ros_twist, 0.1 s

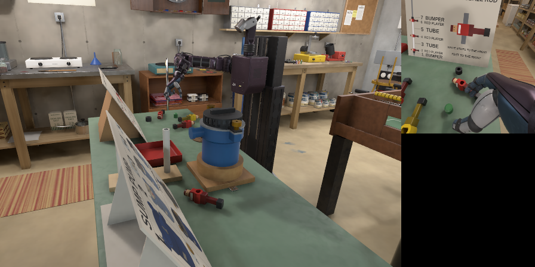R 545 -20 902, 2 57 -82, 91 -34 -22, 52, tips 12 7 105, 20 72 105, 5 72 106, -8 34 55, -18 32 50. Base. Camera 1176 1222 1245, -51 -78 -37, -84 54 3

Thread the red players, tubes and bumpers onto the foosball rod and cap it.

twist: {linear: {x: 0.084, y: -0.092, z: 0.067}, angular: {x: -0.25, y: -0.28, z: -0.41}}
gripper: {position: 0.052}
thumb: {thumb_x: 0.000, thumb_y: 0.000, thumb_z: 0.000}
index: {index_x: 0.000, index_y: 0.000, index_z: 0.000}
middle: {middle_x: 0.000, middle_y: 0.000, middle_z: 0.000}
ring: {ring_x: 0.000, ring_y: 0.000, ring_z: 0.000}
little: {little_x: 0.000, little_y: 0.000, little_z: 0.000}
cmd_vel: {linear: {x: 0.000, y: 0.000}, angular: {z: 0.00}}
